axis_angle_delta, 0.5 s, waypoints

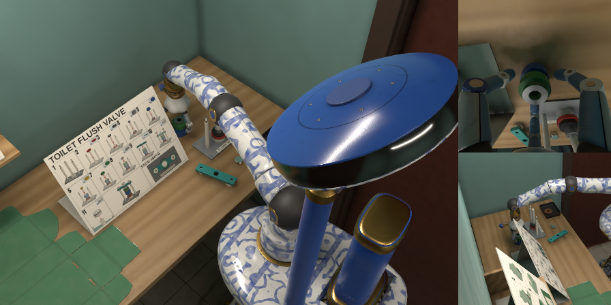R 658 -245 47, -1 0 -100, -68 -73 0, 73, tips 0 -44 147, 38 22 147, -38 22 146. Base. Camera -244 680 1472, 37 -50 -78, -80 -59 0

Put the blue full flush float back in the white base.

position: 0.0 0.0 -2.0; rotation: -0.82 -0.57 0.01 0.5; gripper: 7.3; thumb: 0.0 0.0 0.0; index: 0.1 0.0 0.0; middle: -0.1 0.0 0.0
